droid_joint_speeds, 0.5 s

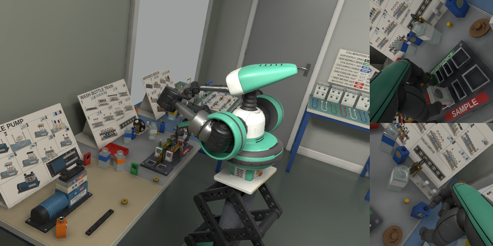R joints 101 54 -96 100 78 -51 20, 580 -159 135, 1 -1 -100, 86 51 0, 25, tips 15 19 124, 16 75 125, 6 44 74, -10 40 66, -22 39 59. L joints 111 1 -112 105 71 -95 116, 407 -45 76, -8 23 -97, -96 -28 1, 17, tips 15 -24 124, 15 -67 125, 6 -45 63, -10 -43 56, -22 -41 51. Torso joints 228. Base. Camera -440 1208 882, 51 -75 -42, -77 -61 17

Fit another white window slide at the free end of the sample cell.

[0.00, -0.01, 0.00, -0.01, 0.00, 0.00, 0.00, 0.74, 0.000, 0.000, 0.000, 0.000, 0.000, 0.000, 0.000, 0.000, 0.000, 0.000, 0.000, 0.000, 0.000, 0.000, 0.000, -0.03, -0.01, -0.02, -0.02, -0.03, 0.02, 0.01, 0.98, 0.000, 0.000, 0.000, 0.000, 0.000, 0.000, 0.000, 0.000, 0.000, 0.000, 0.000, 0.000, 0.000, 0.000, 0.000, 0.000, 0.000, 0.000, 0.000]
